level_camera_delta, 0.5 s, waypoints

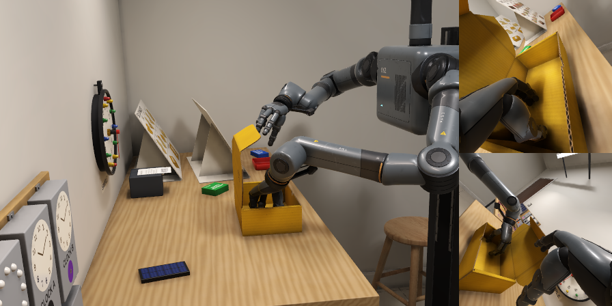R 102 325 1570, -44 82 -37, -28 -51 -81, 96, tips 16 -13 122, 29 106 124, 6 107 125, -13 40 67. L 84 512 1332, -1 100 -1, 56 0 -83, 53, tips 16 -13 123, 27 -83 124, 6 -83 124, -13 -41 65. Base. Camera 1331, -1 23 97, 100 5 0

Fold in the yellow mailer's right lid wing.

R494527525476513470500t500500500i500499500m500501500r500500501 L502513498501501499501t501501500i500500500m500500500r500500499 B500500501
